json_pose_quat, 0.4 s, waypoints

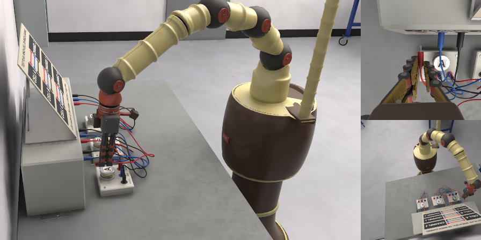R 769 277 973, 8 -1 -100, 5 -100 1, 11. Base. Camera 922 1387 1736, -30 -83 -48, -95 30 8
{"arm": {"position": [0.769, 0.277, 0.973], "rotation": [0.007, 0.999, 0.024, 0.038], "gripper": 0.011}, "base": [0.000, 0.000, 0.000]}

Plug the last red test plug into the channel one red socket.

{"arm": {"position": [0.781, 0.276, 0.971], "rotation": [0.004, 0.999, 0.024, 0.043], "gripper": 0.000}}
